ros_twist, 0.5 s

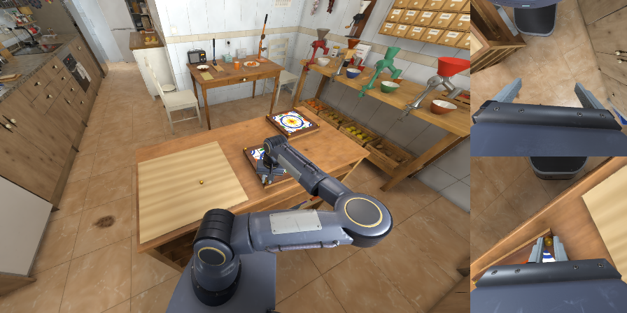R -76 -515 56, 0 0 -100, 100 9 0, 19. L 404 184 324, 0 0 -100, 0 100 0, 110. Base. Head -79 47. Camera -15 -79 666, 13 -67 -73, -98 -20 0

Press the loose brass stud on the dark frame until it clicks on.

right_twist: {linear: {x: 0.000, y: 0.000, z: 0.005}, angular: {x: 0.00, y: 0.00, z: 0.00}}
right_gripper: {position: 0.028}
left_twist: {linear: {x: 0.000, y: -0.001, z: 0.000}, angular: {x: 0.00, y: 0.00, z: 0.00}}
left_gripper: {position: 0.110}
cmd_vel: {linear: {x: 0.000, y: 0.000}, angular: {z: 0.000}}
head: {pan: 0.00, tilt: 0.00}
